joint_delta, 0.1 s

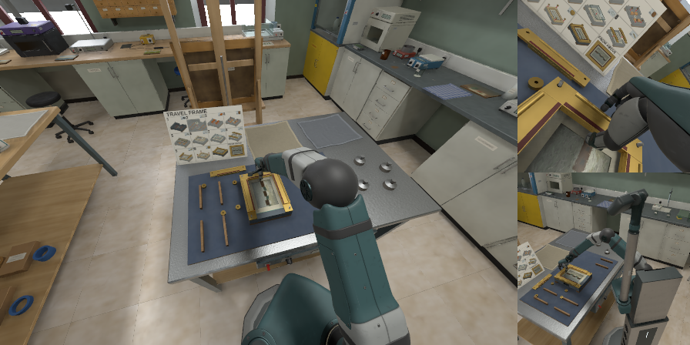R joints -53 48 87 7 5, 452 543 77, -3 4 -100, 66 75 1, 28, tips 15 17 124, 16 77 126, 7 43 74. Torso joints 690. Base. Head 36 51. Camera 2 218 776, 51 37 -78, 59 -81 0

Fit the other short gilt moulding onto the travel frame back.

R500496501504500501t500500500i500500500m500500501 B500500500 E501500
